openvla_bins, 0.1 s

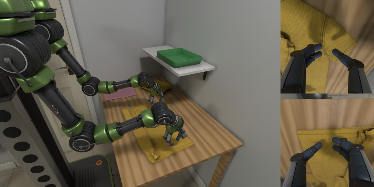R 176 241 761, 12 82 56, -89 34 -31, 25, tips 0 -22 145, 12 21 147, -12 21 147. L 119 70 1059, 15 81 57, 88 -37 29, 26, tips 0 22 145, 12 -21 146, -12 -21 146. Base. Camera 1457, -3 -85 -52

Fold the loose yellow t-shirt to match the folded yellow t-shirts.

138 127 133 126 127 130 52 128 128 128 128 128 128 128 128 128 137 127 132 127 128 129 53 128 128 128 128 128 128 128 128 128 128 128 128
